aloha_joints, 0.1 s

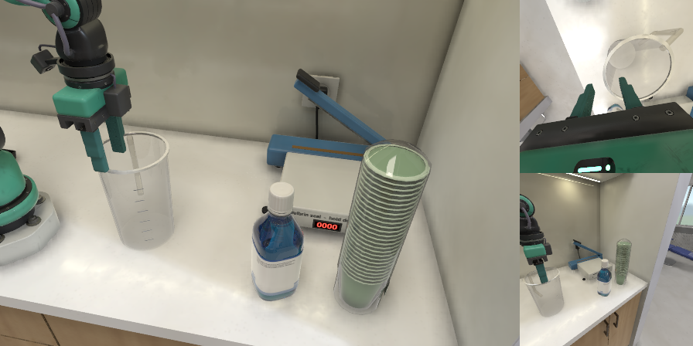R joints -1 -16 130 67 1, 256 4 226, 0 0 -100, 0 100 0, 45. Camera 566 -431 553, -13 79 -59, 98 18 3
[-0.014, -0.283, 2.263, 1.162, 0.017, 0.41]

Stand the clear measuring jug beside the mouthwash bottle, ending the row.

[-0.016, -0.236, 2.347, 1.029, 0.019, 0.39]
